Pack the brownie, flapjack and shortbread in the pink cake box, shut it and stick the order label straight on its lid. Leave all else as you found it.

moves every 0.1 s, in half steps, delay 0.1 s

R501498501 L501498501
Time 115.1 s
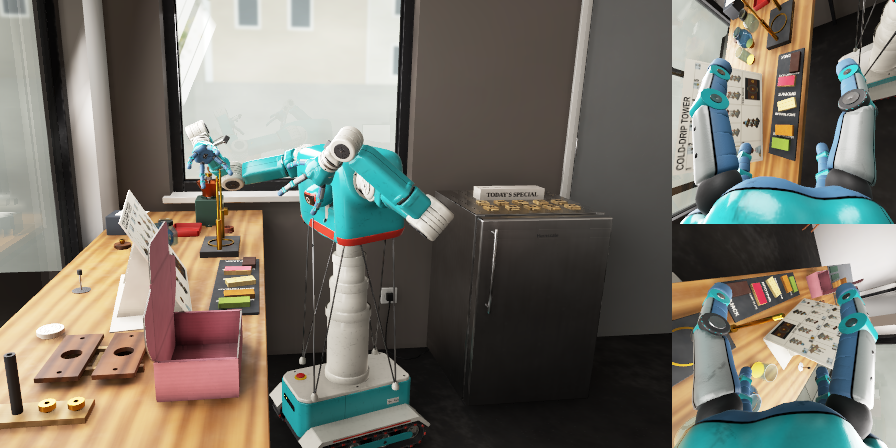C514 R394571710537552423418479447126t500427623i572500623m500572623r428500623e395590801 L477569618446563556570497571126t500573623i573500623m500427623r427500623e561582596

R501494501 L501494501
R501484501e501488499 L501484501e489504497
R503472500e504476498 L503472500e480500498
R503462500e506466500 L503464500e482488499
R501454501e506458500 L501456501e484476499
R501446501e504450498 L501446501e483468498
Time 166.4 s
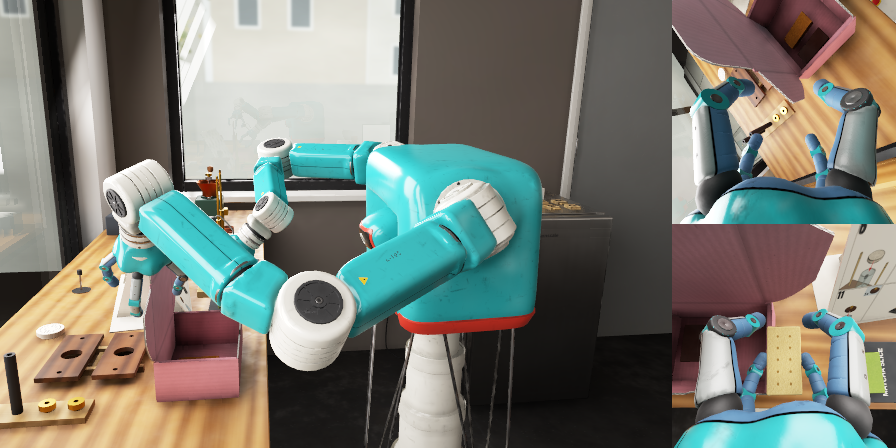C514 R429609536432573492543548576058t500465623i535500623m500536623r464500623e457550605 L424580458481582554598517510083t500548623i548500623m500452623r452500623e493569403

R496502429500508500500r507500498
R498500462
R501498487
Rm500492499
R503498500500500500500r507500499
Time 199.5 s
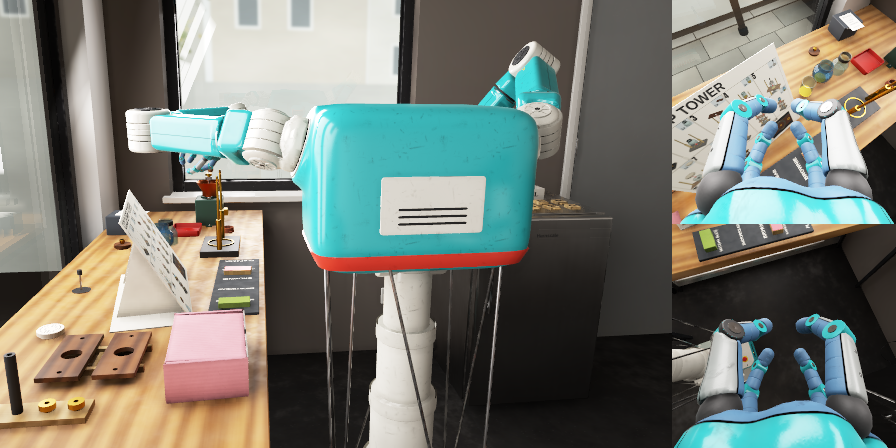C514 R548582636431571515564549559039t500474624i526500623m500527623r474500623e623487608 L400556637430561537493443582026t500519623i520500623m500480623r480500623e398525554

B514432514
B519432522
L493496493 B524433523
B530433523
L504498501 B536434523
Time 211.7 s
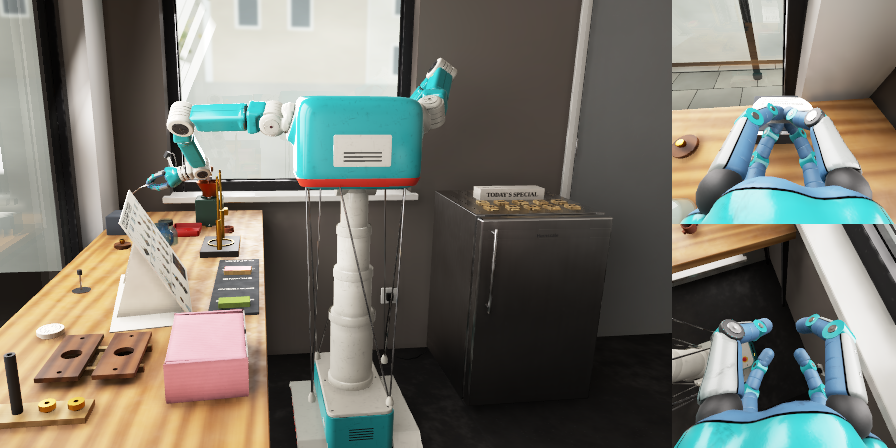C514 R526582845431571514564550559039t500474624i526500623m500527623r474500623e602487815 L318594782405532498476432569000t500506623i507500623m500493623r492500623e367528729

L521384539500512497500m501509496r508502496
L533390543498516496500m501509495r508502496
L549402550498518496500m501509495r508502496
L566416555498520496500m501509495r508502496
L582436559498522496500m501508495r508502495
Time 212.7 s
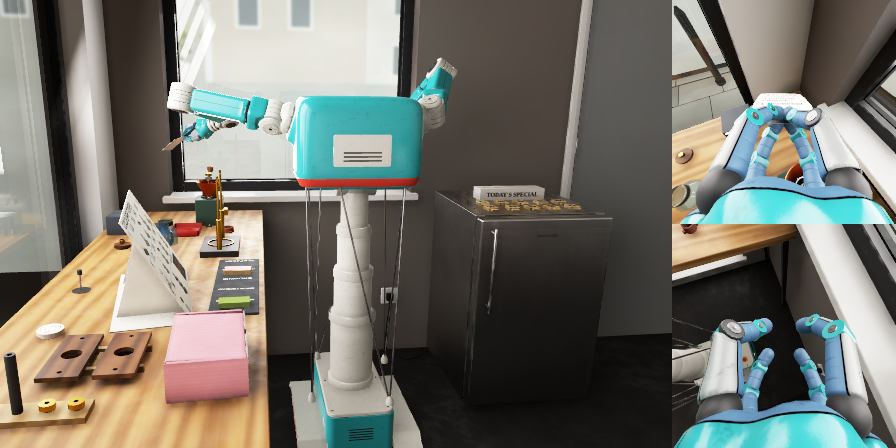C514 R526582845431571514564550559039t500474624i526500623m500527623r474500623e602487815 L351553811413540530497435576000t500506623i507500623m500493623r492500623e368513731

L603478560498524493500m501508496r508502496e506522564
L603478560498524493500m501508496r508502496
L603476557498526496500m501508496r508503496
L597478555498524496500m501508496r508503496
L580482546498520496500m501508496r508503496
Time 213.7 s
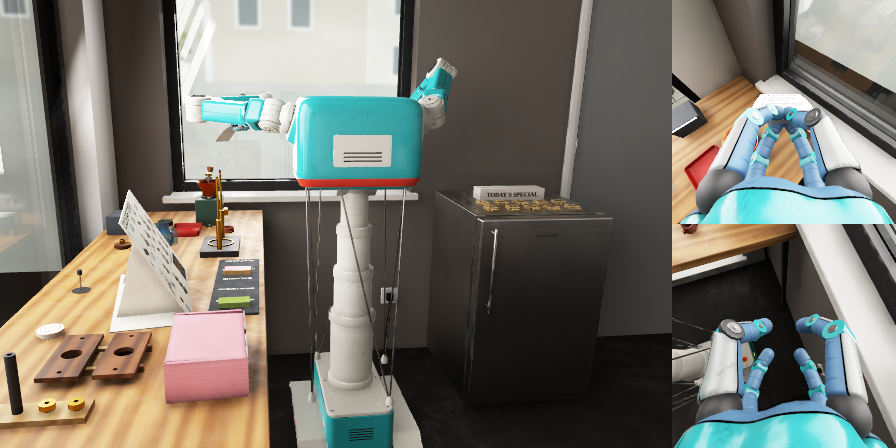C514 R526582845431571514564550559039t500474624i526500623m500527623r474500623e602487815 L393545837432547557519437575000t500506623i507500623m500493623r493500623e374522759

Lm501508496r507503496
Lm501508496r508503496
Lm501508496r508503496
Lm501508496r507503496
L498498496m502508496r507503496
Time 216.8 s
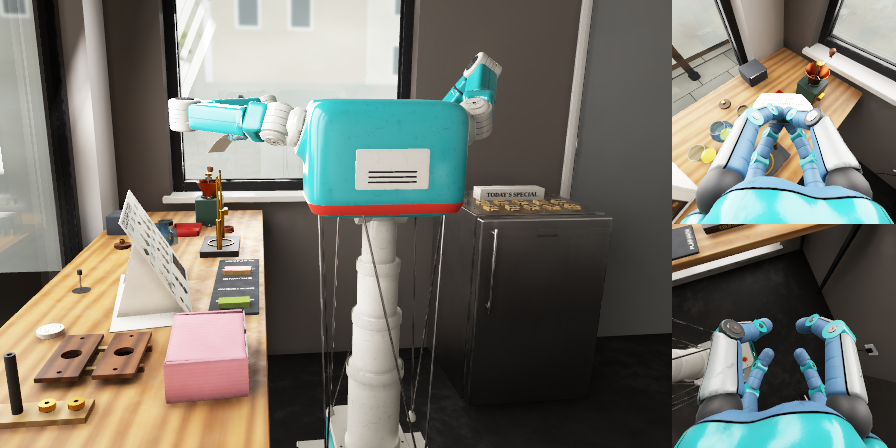C514 R542582741431571515564550559039t500474624i526500623m500527623r474500623e618487711 L408545733432547557519437575000t500506623i507500623m500493623r492500623e390522656

Lt501492496m502507496r506504497 B427500500
Lm502507496r507504496 B428500500
Lm502507496r507504496 B430500500
Lm502507496r506504497 B432500500
Lm502507496r506504497 B435500500
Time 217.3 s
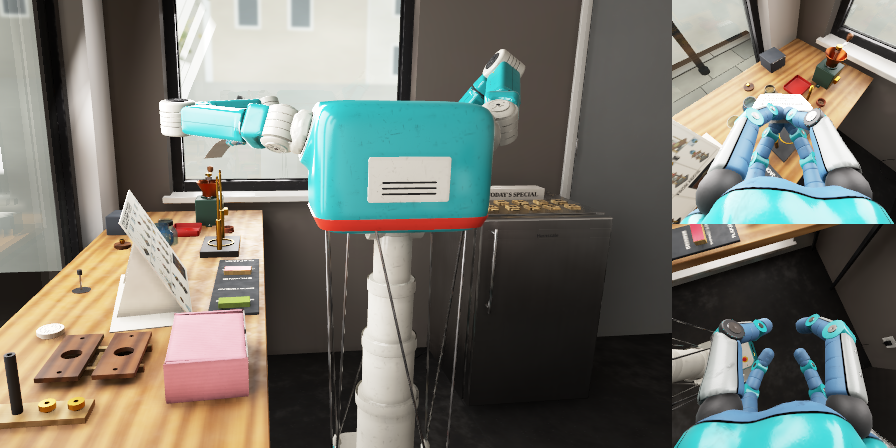C514 R547582702431571515564550559039t500474624i526500623m500527623r474500623e624487672 L414545694432547557519437575000t500506623i507500623m500493623r492500623e395522617

Lm502507496r506504497 B438500500
Lm502507497r506504497 B442500500
Lt501492496m502507497r506504497 B446500500
Lt501492496m502507497r506504497 B450500500
Lt501492496m502507496r506504497 B455500500
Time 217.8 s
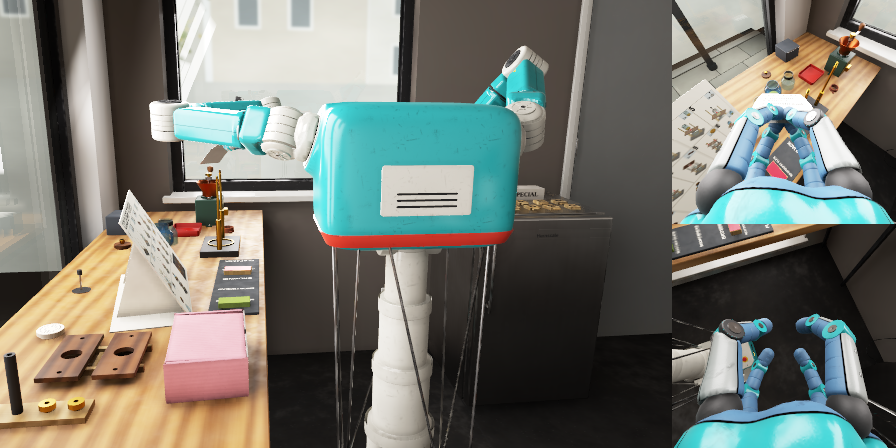C514 R552582670431571515564550559039t500474624i526500623m500527623r474500623e628487640 L419545662432547557519436575000t500506623i507500623m500493623r492500623e400522585

Lm502507496r507504497 B459500500
Lm502507496r507504497 B464500500
Lt501492495m502507496r507504496 B470500500
Lt501492495m502507496r506504496 B476500500
Lt501492495m502507496r506504496 B481500499
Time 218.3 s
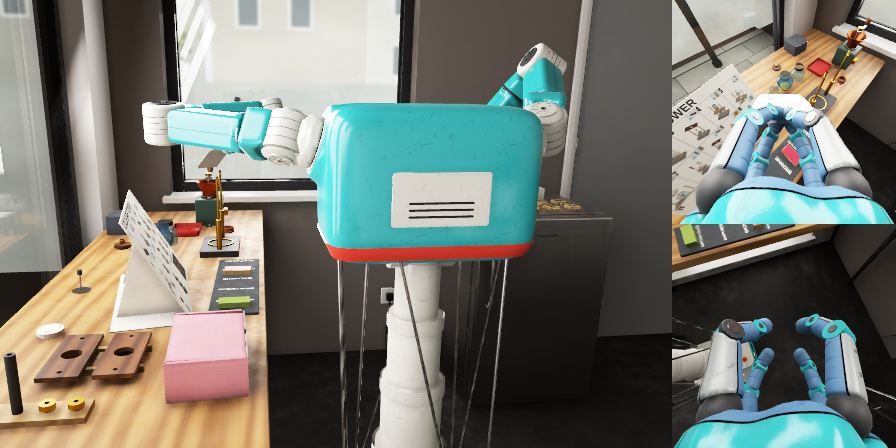C514 R555582648431571515564550559039t500474624i526500623m500527623r474500623e632487617 L422545640432547557519436575000t500506623i507500623m500493623r492500623e403522562

Lt501492496m502507497r506504497 B486500499
Lt501492496m502507497r506504497 B492500499
Lt501492496m502507497r506504497 B498500501
Lt501492495m502507496r506504497 B500500505
Lt501492495m502507496r506504497 B500500511
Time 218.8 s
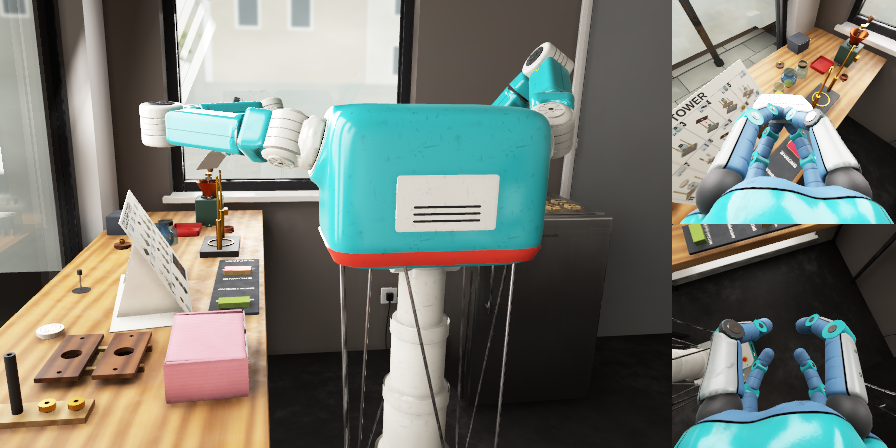C514 R556582643431571515564550559039t500474624i526500623m500527623r474500623e632487613 L423544635432547557519436575000t500506623i507500623m500493623r492500623e404522558

Lt501492495m502507496r506504497 B500500520
Lt501492496m502507496r506504497 B499501527
L500498494t501492496m502507496r506504497 B499502534
R499498499 L498498496t501492496m502507496r506504497 B499503539
Lt501492495m502507496r506504497 B499504544
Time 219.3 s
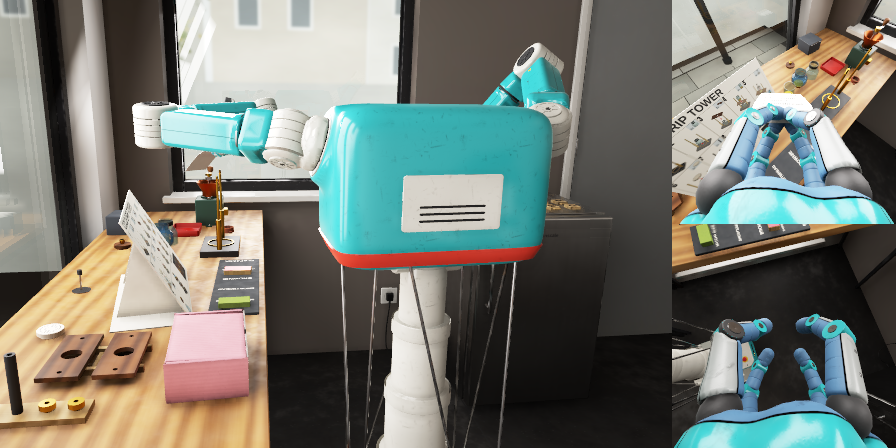C514 R549582643430571510560550563039t500474624i526500623m500527623r474500623e627487618 L416545626429547552514436576000t500506623i507500623m500493623r492500623e403522547

Lt501492495m502507496r506504497 B498505548
R500498500 L500498500t501492495m502507496r506504497 B498506554
Lt501492496m502507497r506504497 B498508559
R497498500 L499498499t501492496m502507497r506504497 B498510565
Lt501492496m502507497r506504497 B498511569
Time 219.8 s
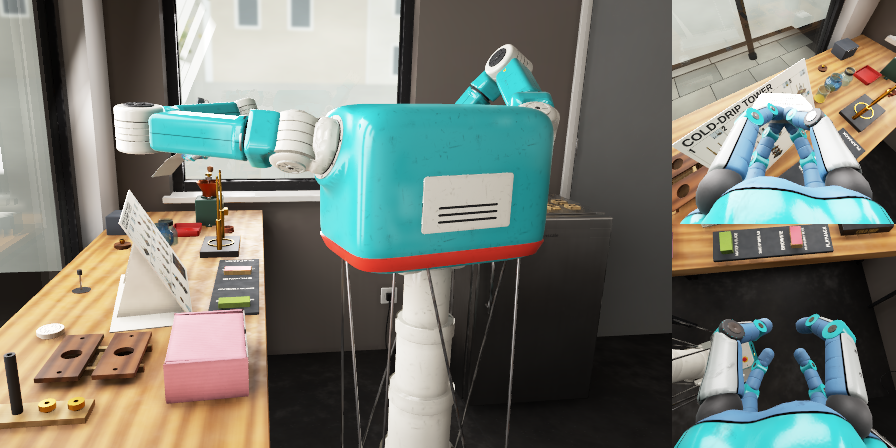C514 R529582641430571497547550573039t500474624i526500623m500527623r474500623e611487631 L402545600420547538500436577000t500506623i507500623m500493623r492500623e403522521

Lt501492495m502507496r506504497 B499514574
L499498499t501492495m502507496r506504497 B499516577
Lt501492495m502507496r506504497 B499518580
R500498500 Lm502507496r506504497 B500520585
L501498499500498500500m502507496r506504497 B501522588
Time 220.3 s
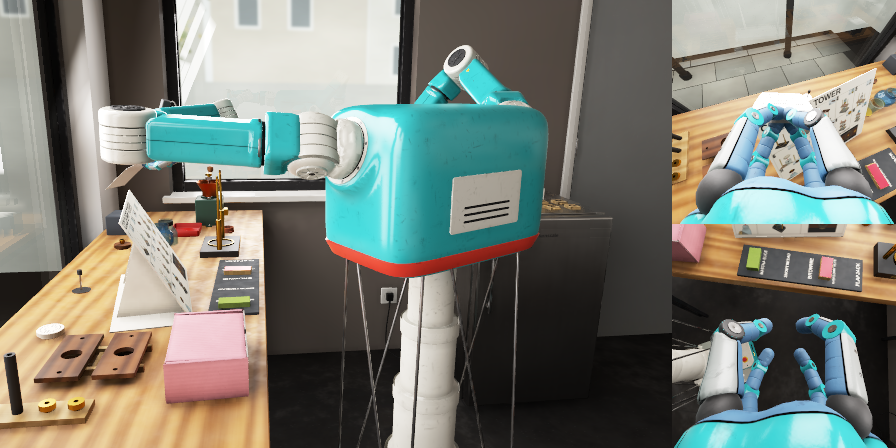C514 R503582633433571479527550582039t500474624i526500623m500527623r474500623e585487644 L391545561413547517480436575000t500506623i507500623m500493623r492500623e412522484

Lm502507496r506504497 B501525584
R500498500 Lt501492496m502507497r506504497 B501527581
Lt501492496m502507497r506504497 B501529580
Lm502507496r506504497 B501533575
R497498500 Lt501492495m502507496r506504497 B500535573
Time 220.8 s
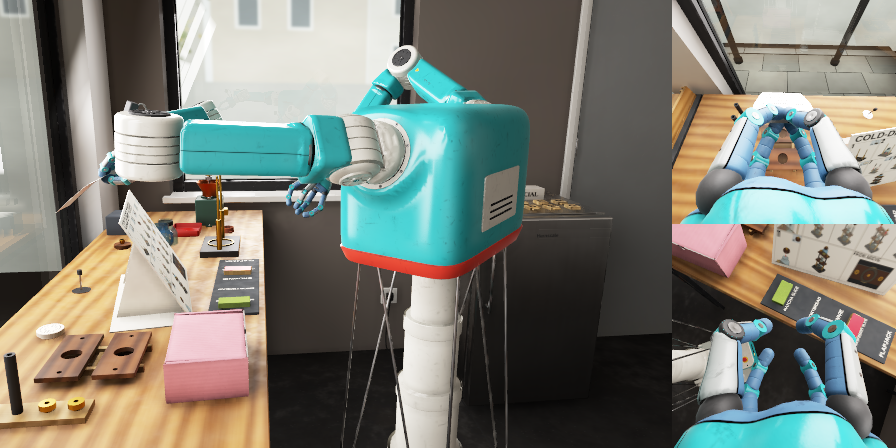C514 R472582614444571458498550587039t500474624i526500623m500527623r474500623e545487652 L390545508413547486456436564000t500506623i507500623m500493623r492500623e436522443

Lt501492495m502507496r506504497 B499538574
Lt501492495m502507496r506504497 B499540575
Lm502507496r506504497 B499543574
L497498497m502507496r506504497 B499546567
Lm502507496r506504497 B499549557
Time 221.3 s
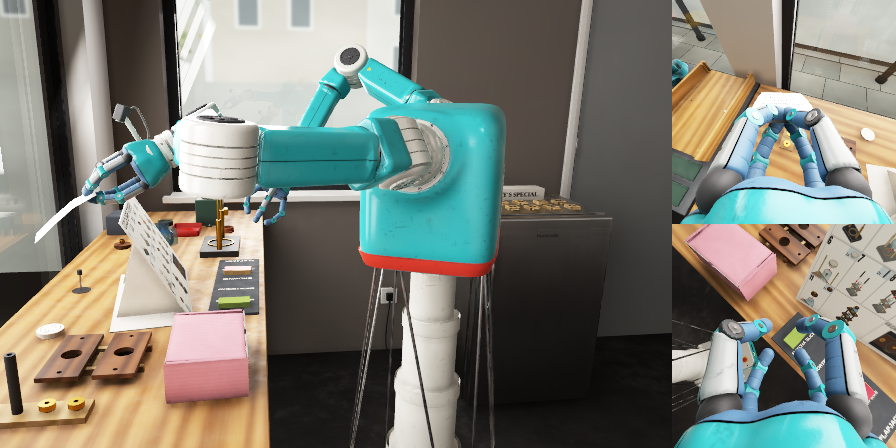C514 R449582588459571443471550582039t500474624i526500623m500527623r474500623e507487647 L404545462421547460438436547000t500506623i507500623m500493623r492500623e468522415

Lt501492496m502507497r506504497 B498551550
Lt501492496m502507497r506504497 B498554546
Lt501492495i490500495m502508496r507504497 B497556545
Lt501492495m502507496r506504497 B497558542
R501498501 L499498501t501492495m502507496r506504497 B497561535
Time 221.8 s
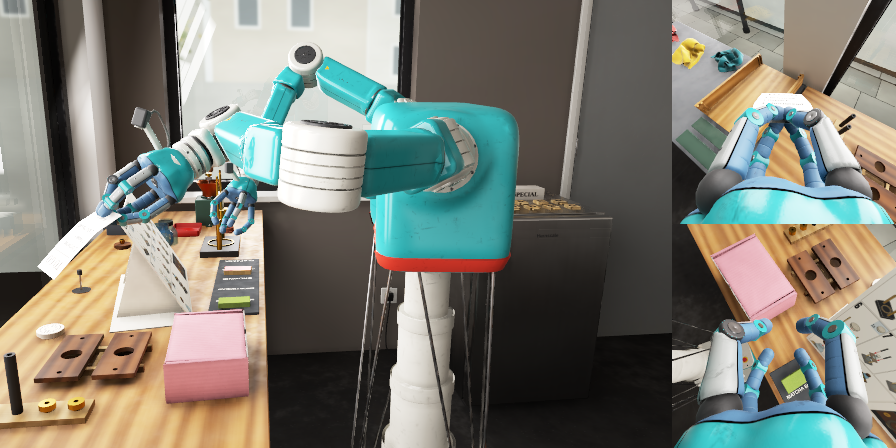C514 R435582561477571434450550571039t500474624i526500623m500527623r474500623e472487631 L427545427435547440428436528000t500506623i507500623m500493623r492500623e504522399

Lt501492496m502507496r506504497 B497562530
Lt501492496m502507496r506504497 B497565522
Lt501492496m502507497r506504497 B496566516
Lt501492495m502507496r506504497 B496568510
L503496506500502500500t501492495m502507496r506504497 B495568519
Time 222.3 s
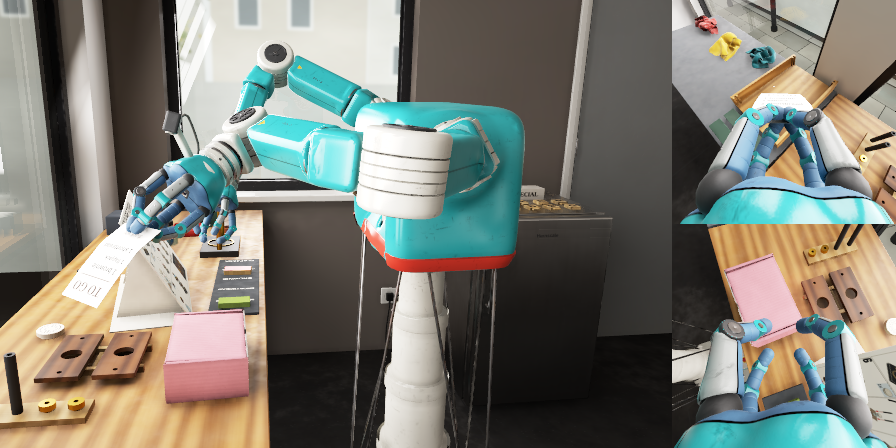C514 R430582548485571432442550564039t500474624i526500623m500527623r474500623e462487625 L438545414443547433425437519000t500506623i507500623m500493623r492500623e515522396

Lt501492495m502507496r506504497 B495567533
Lt501492495m502507496r506504497 B496567536
Lt501492496m502507497r506504497
Lt501491495i490500494m503508496r506504497
Lt501492495m502507496r506504497
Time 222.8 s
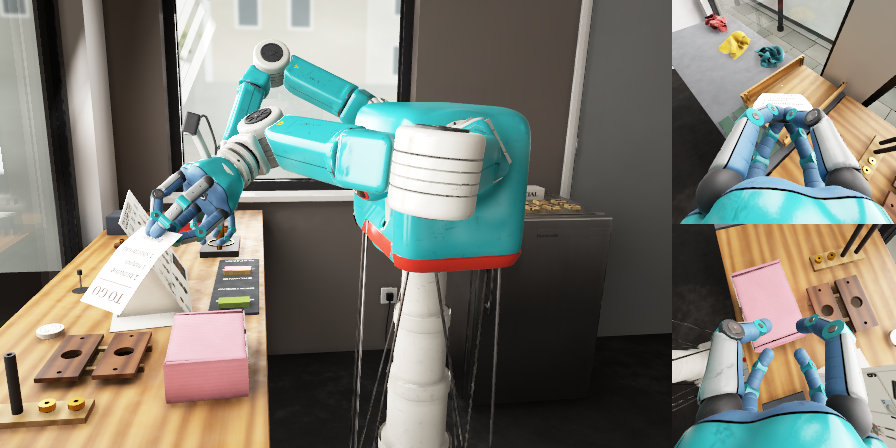C514 R431582540490571430437550560039t500474624i526500623m500527623r474500623e456487619 L449545407448547429424437514000t500506623i507500623m500493623r492500623e527522394

L502496504t501491495i489500494m503508495r507504496
Lt501492495i491500495m503507496r506504497
Lt501491495i489500494m503508495r507504496
Lt501492496i491500495m503507497r505504497
Lt501491495i489500494m503508496r507504496
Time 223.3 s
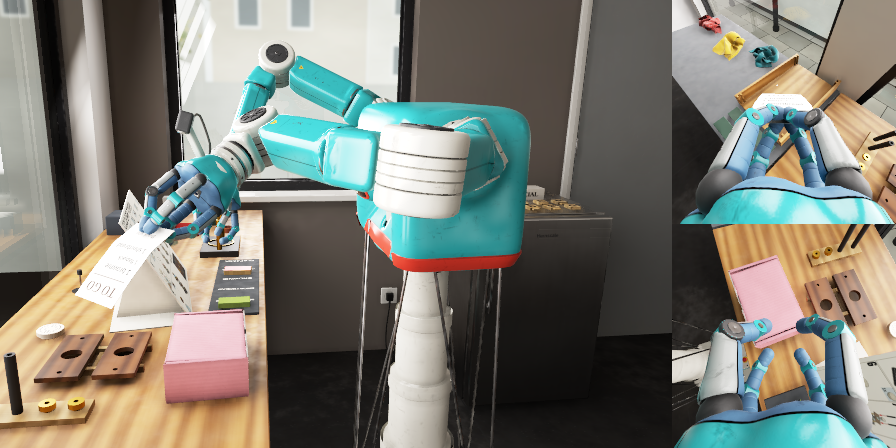C514 R432582543488571431438550561039t500474624i526500623m500527623r474500623e459488621 L447544410446547430424437516000t500506623i507500623m500493623r492500623e525522395

Lt501491495i490500494m503508496r506504497
R500498506 Lt501492495i491500495m503507496r506504497
R506496503 Lm503507497r506504498 B500499506
R502502483500494500500 L514506505499502501500t501491495i490500494m503508496r506504497
R496512458500488500500 L521524509499506501500t501492496i491500495m503507496r506504497
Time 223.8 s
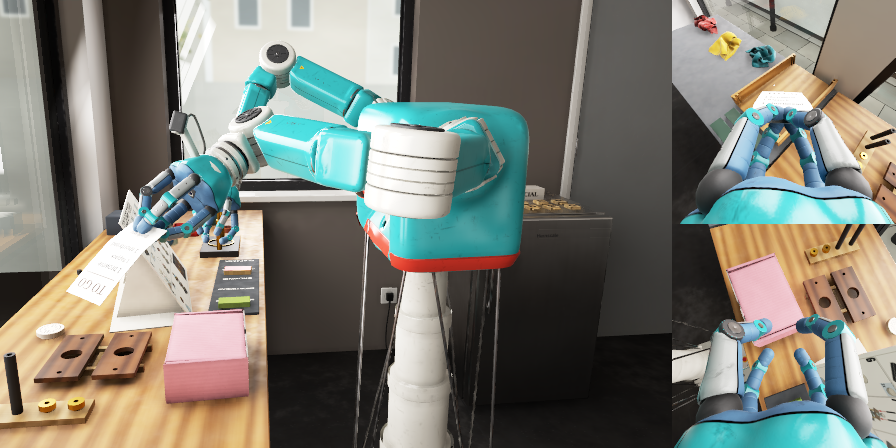C514 R432582544488571431439550562039t500474624i526500623m500527623r474500623e459488621 L445544412445547430424437517000t500506623i507500623m500493623r492500623e523522394

R490524473500490500500 L501542557500518503500t501492495i490500494m503508495r506504496
R493528496500492500500 L481548604497528503500t501492495i491500495m503507496r506504497
R496532493500490500500 L479556621496534504500t501492495m503507496r505504497
R494536475500486500500e482538469 L485564613497534506500t501492496m503507497r505504498
R491540466499484501500e481546468 L488568611497532506500t501492496m503507497r506504497
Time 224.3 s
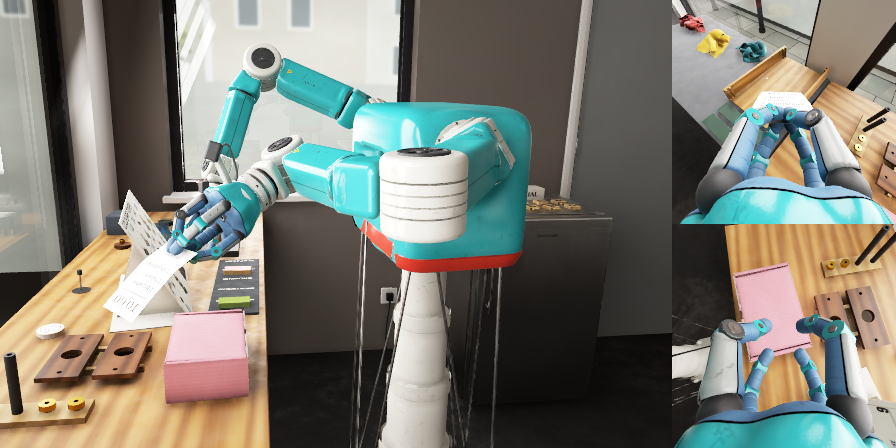C514 R430589533498571430431550553039t500474624i526500623m500527623r474500623e452491606 L449556425435544438429435528000t500506623i507500623m500493623r492500623e522530396

R492540468497484500500e482548466 L491566613497530506500t501492496m503507497r506504497
R495534470499484499500e488540463 L495562612497530506500t501492495m503507496r506504497
R497530472500486500500e492534462 L498564609497528503500t501492495m503507496r506504497
R498524479500490500500 L498564609497524503500t501492495m503507496r506504497
R497518486500492500500 L500564610497522506500t501492496m503507496r506504497
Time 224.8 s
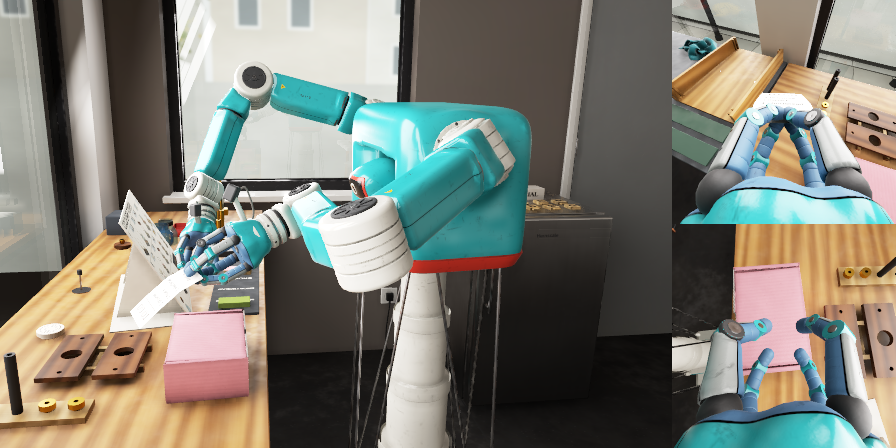C514 R428599524508570429425551542039t500474624i526500623m500527623r474500623e448502596 L445574455418539458443433548000t500506623i507500623m500493623r492500623e508547408

R498508493 L502564610497522506500t501492496m503507496r506504497
R501502496 L505564610497520506500t501492496m503507497r506504497
L505564610497518506500t501492495m503507496r506504497
R503496500 L507564612496516504500t501492495m503507496r506504497
L507560606497514503500t501492495m503507496r506504497
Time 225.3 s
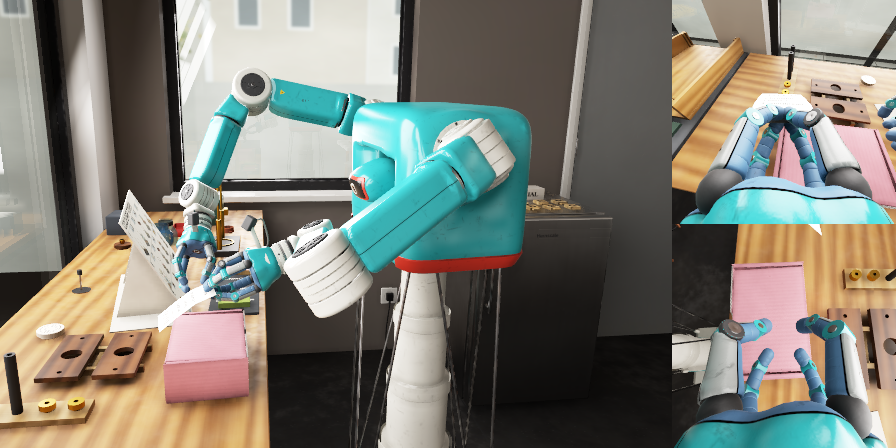C514 R428602522511570430423551539039t500474624i526500623m500527623r474500623e448505592 L445592485410534473457432559000t500506623i507500623m500493623r492500623e497563428

R501496499 L509558600499512504500t501492496m503507497r506504497
L509546580499508504500t501492496m503507497r506504497
L505532558499506501500t501492496m503507497r506504497
L502516530500504500500t501492495m503507496r506504497
Lt501492495m503507496r506504497
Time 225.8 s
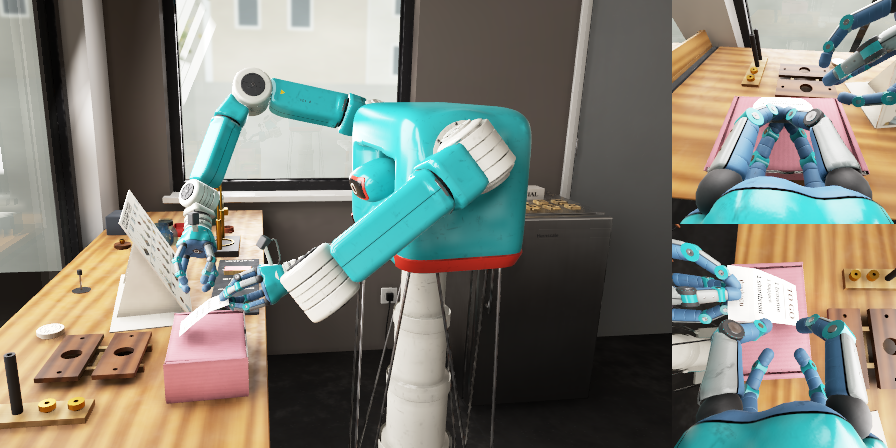C514 R428602522511570430423551539039t500474624i526500623m500527623r474500623e448505592 L446606509407531481465432564000t500506623i507500623m500493623r492500623e494573449

L503498500t501492495m503507496r506504497
L503496500m503507496r506504497
R503498500 Lt501492496m503507496r506504497
R505502486 L504512498501500496500t501492496m503507496r506504497
R508508469 L506530497503500489500t501492496m503507497r506504497
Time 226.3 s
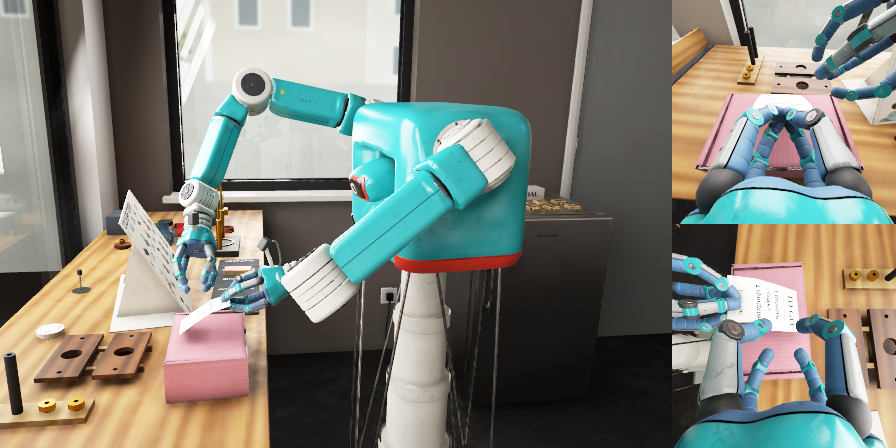C514 R428602522511570430423551539039t500474624i526500623m500527623r474500623e448505592 L447607511407531482465432564000t500506623i507500623m500493623r492500623e495574450

R514518445 L507540498504502479500t501492495m503507496r506504497
R520526425499498501500 L506540500506500470500t501492495m503507496r506504497
R521538429 L503534500506500467500t501492495m503507496r506504497
R516544446499500499500 L499526499505500469500t501492496m503507497r506504497
R509544470 L499514499502500480500t501492496m503507497r506504497
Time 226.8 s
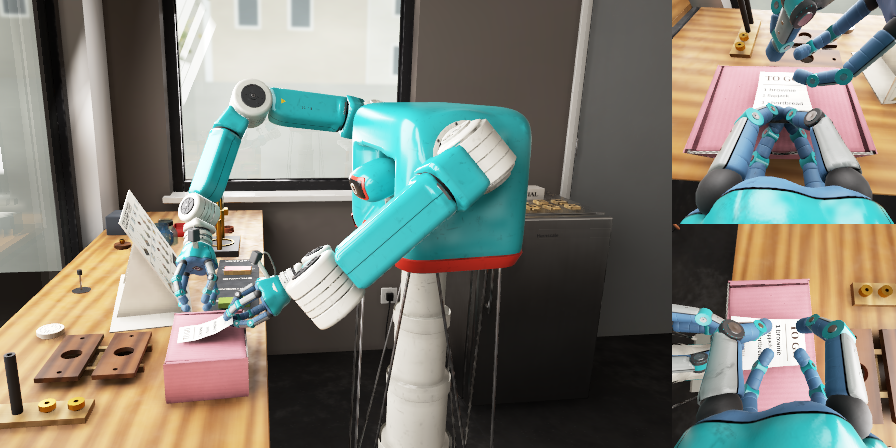C514 R432610506511570430423551538039t500474624i526500623m500527623r474500623e449516580 L448618510416552484450439561000t500506623i507500623m500493623r492500623e497576448

R504538490 L501504501501500493500t501492496m503507497r506504497
R501528499 L501498501t501492495m503507496r506504497
R501518501 Lt501492495m503507496r506504497
R501508501 Lt501492495m503507496r506504497
Lm503507496r505504497
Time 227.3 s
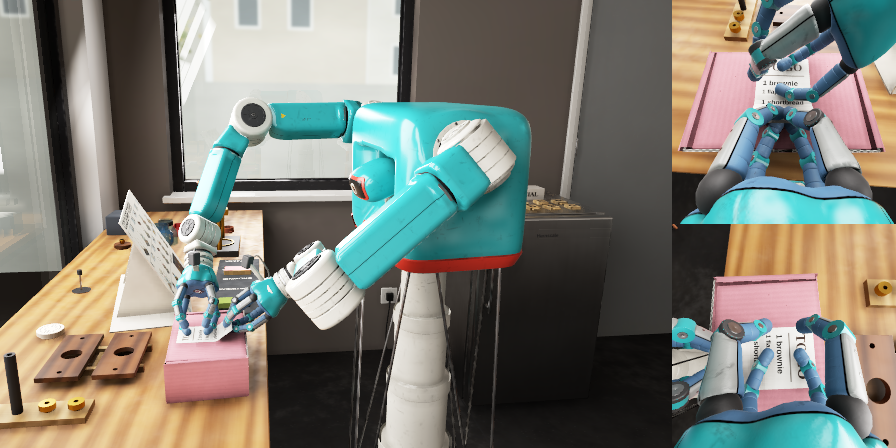C514 R432618503511570429423552538038t500474624i526500623m500525622r474500623e449522578 L447619510420557485446441561000t500506623i507500623m500493623r492500623e497576447

Rm500503501 Lt501491495i489500494m503509495r507504496
Rr499500501 Lt501490494i488500493m503510494r508504495
Rm500504501r498500501 Lt501491495i489500494m503509495r508503496
R504504501 L501494501500500497500t500496498i495500498m501504498r503501499
Rm500505502 L501492501501500493500t500501500i501500500m500499500r499500500
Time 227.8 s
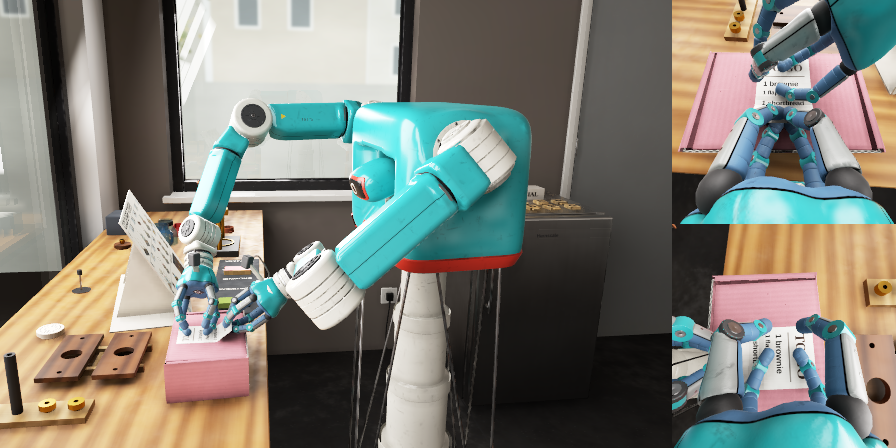C514 R432618503511570429423551538037t500474624i526500623m500524622r475500623e449522578 L447619510420557485447441561000t500506623i507500623m500493623r492500622e497576447

L499492501501500490500t500502500i502500500m500498500r498500500
Rm500506502r497500501 L499494501503500489500t500503500i503500500m500497500r497500500
L499494499504500487500t500504500i504500500m500496500r496500500
Rm500507502 L499496499504500487500t500510500i510500500m500489500r489500500
L497496497503500489500t500512500i511500500m500484499r486500500
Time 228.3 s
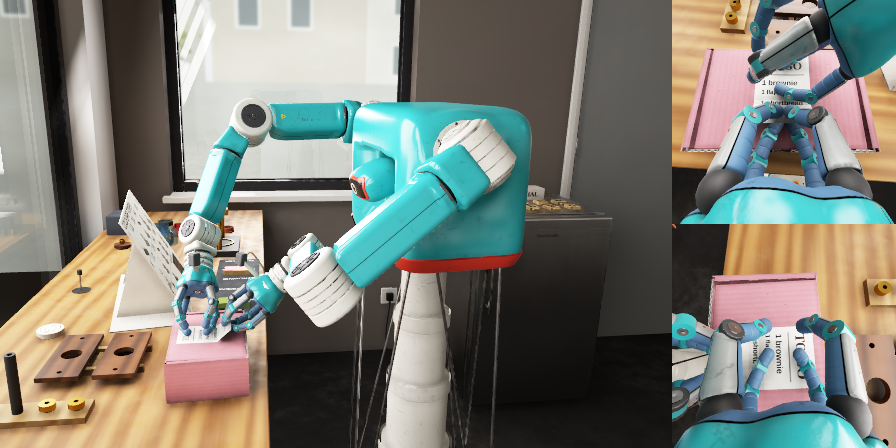C514 R432618503511570429423551538037t500474624i526500623m500524622r475500623e449522578 L447619510425565486441445560006t500510623i510500623m500490623r489500623e496574446

Rr496500501 L498496496501500490500m500483499r491500500
Rm500508502 L498494496500500492500m500485499
L501496499i503500500m500489500
Rm500509503r495500502 L510496498500498497500
Rm500510503 L520496500m500494501
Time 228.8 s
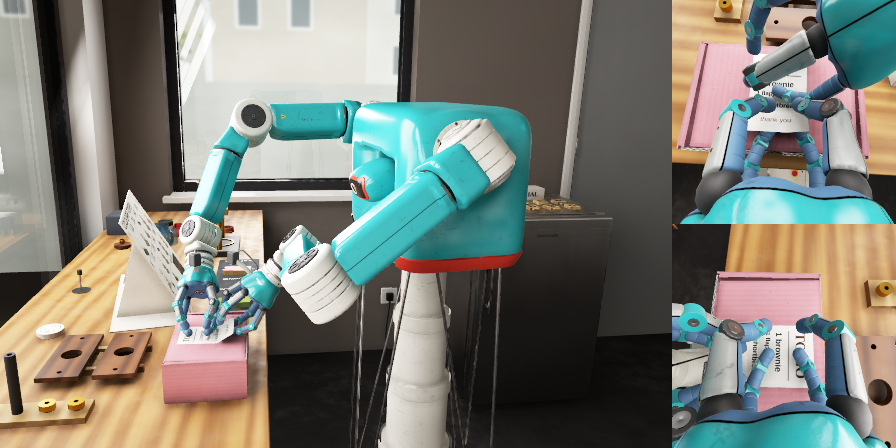C514 R433618503512569429423552538037t500474624i526500623m500524622r475500623e449523578 L446618511431571488438449559033t500521623i521500623m500475621r478500623e495573446

Rm500511503 L518496501m500496501
L513496501m500498501
Rm500511503r495500501 Lm500500501
Rm500512503 Lm500502501
L504498501499500499500m500503500
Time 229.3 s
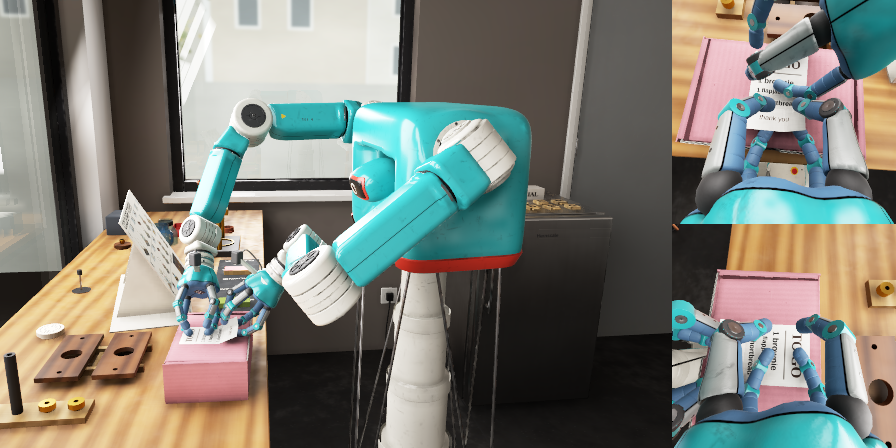C514 R433618503512569429424552538037t500474624i526500623m500524623r474500623e449522578 L449618510431571487437449559036t500521623i522500623m500472623r478500623e495573446

Rm500513503r495500501 L504498501500504494500m500504500
L501498501503510486500m500505499
L499498501502516477500m500505499
Rm500514503r494500501 L497498500501520473500
L499500501502520474500
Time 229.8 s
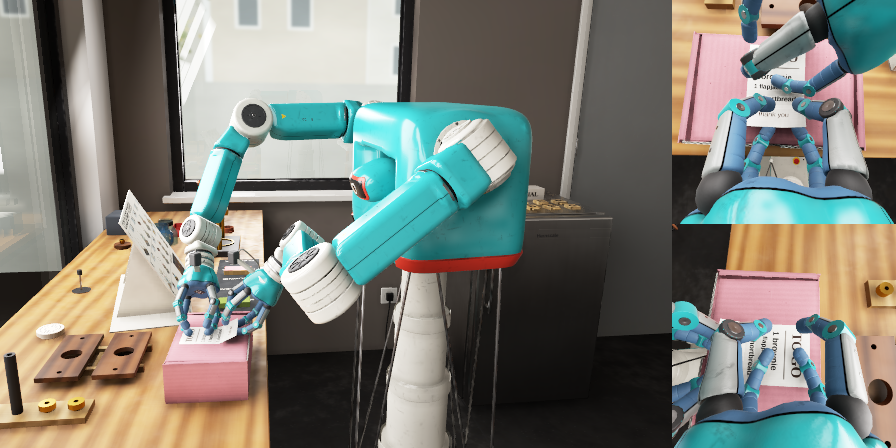C514 R433618503512569429423552538038t500474624i526500623m500525623r474500623e449522578 L449618511437578493437455563032t500521623i522500623m500477624r478500623e495571443

L500498500501516476500
Rm500515502 L503498500500512480500
L504500501500508483500
Rm500516502
R499506504
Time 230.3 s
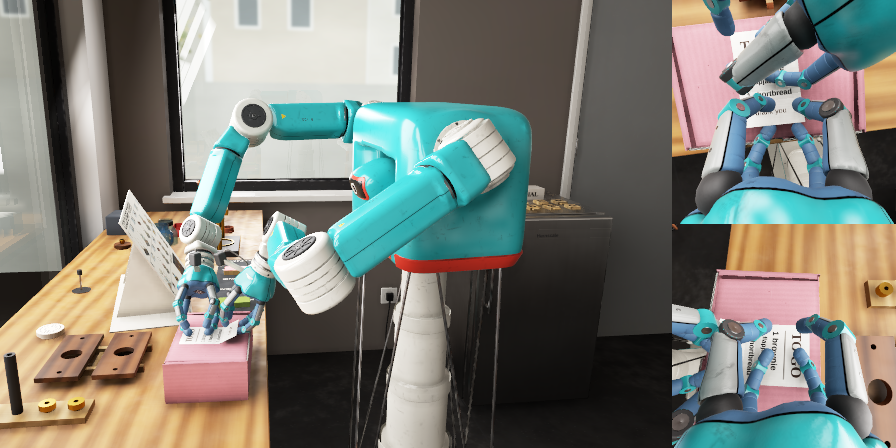C514 R433618503512569429423552538038t500474624i526500623m500525623r473500623e449522578 L450619511454589501438467571030t500521623i522500623m500478623r478500623e492567441

Rm500515503 L500498500501500499500
Rm500515503
Rm500516503 L500498500
hold
Rm500516504r495500502
